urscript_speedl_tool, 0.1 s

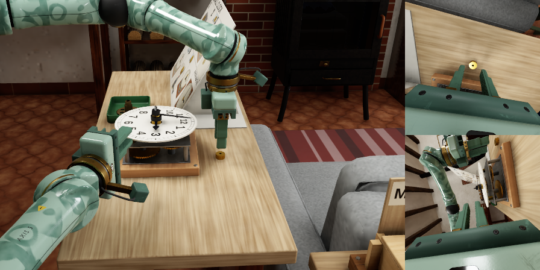R -139 395 760, 26 -1 96, -1 100 1, 14. L 45 474 913, -1 100 1, 7 1 -100, 36. Base. Camera 1304, 1 46 89, 100 -1 0

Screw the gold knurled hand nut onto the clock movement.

speedl(in_tool([0.000, 0.000, 0.000, 0.00, 0.00, 0.00]), a=5) # right
rq_move(223) # right
speedl(in_tool([0.001, 0.001, 0.024, 0.03, -0.03, -0.01]), a=5) # left
rq_move(171) # left
set_base([0.000, 0.000, 0.00])
